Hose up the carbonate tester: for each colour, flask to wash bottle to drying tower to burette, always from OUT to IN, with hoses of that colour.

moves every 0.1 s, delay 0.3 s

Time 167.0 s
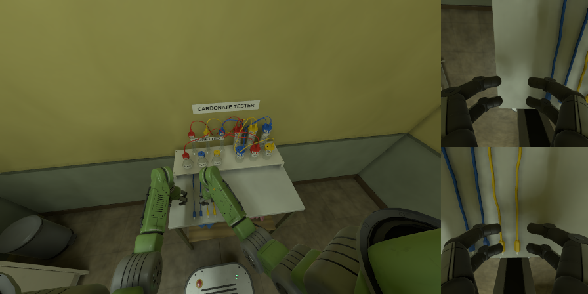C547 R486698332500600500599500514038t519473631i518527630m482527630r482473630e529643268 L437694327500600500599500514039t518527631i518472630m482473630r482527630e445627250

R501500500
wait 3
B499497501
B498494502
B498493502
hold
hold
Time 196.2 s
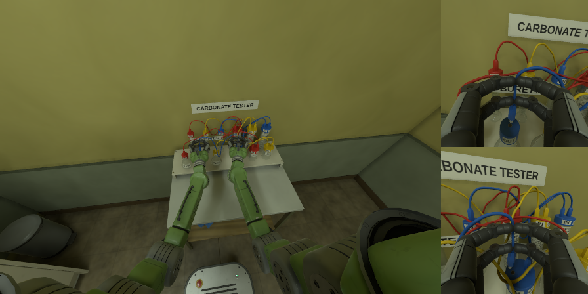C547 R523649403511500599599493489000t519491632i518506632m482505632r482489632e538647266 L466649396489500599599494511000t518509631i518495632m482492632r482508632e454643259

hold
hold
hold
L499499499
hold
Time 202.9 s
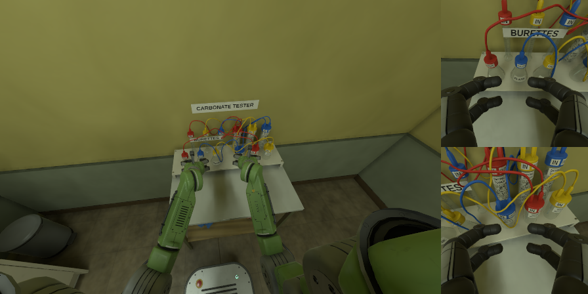C547 R531657374507561579600500491039t518473631i518527630m482527631r482473631e542647254 L464657365491561579599500512038t518527631i518473630m482473630r482527630e450635243

done
